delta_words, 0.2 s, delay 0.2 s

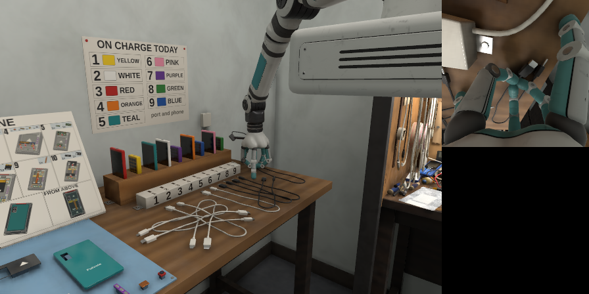R 133 346 1100, 5 100 4, 99 -5 12, 0, tips 0 -5 134, 98 -32 140, 4 7 134, -8 5 127, -109 -35 133. Base. Camera 354, 0 23 97, 100 1 0

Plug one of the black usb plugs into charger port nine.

R up 58 away 1 tipaway 0t500509492i491503505m493489494r502503501l509502506 B500500500
